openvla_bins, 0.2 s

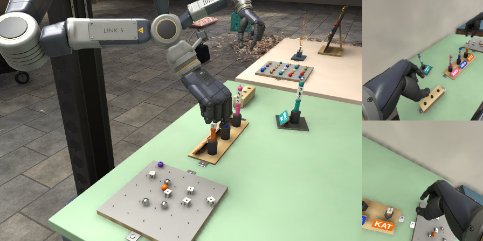R 82 2 742, 9 82 56, 79 29 -54, 11, tips 15 28 125, 15 66 126, 6 43 74, -9 40 66, -21 39 59. L 241 -277 1131, -21 97 11, -63 -22 74, 18, tips 15 -23 124, 15 -71 126, 6 -43 74, -10 -40 66, -21 -39 59. Base. Camera 487, 0 -88 -47

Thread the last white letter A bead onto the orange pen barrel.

124 154 103 127 153 141 30 128 128 128 128 128 128 128 128 128 128 128 128 128 128 128 128 128 128 128 128 128 48 128 128 128 128 128 128 128 128 128 128 128 128 128 128 128 128 128 128
